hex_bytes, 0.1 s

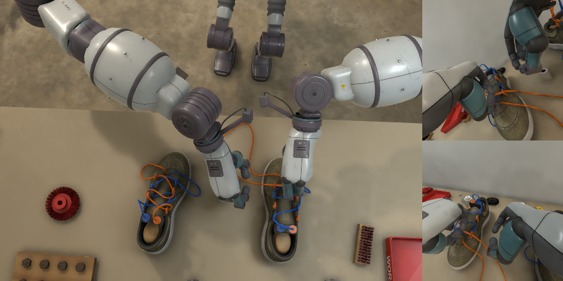R 74 926 151, 47 88 2, -9 7 -99, 4, tips 24 41 133, 27 76 135, 9 55 93. L 182 935 141, 6 93 -37, 12 36 92, 0, tips 23 -49 133, 28 -65 136, 9 -56 79. Base. Camera 1023, -1 96 27, 100 1 0

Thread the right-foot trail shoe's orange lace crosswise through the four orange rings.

7FA7FF7F6800800800F6E80080080080080080080080080080080080080080180AFFF800800800800800800800800800800800800
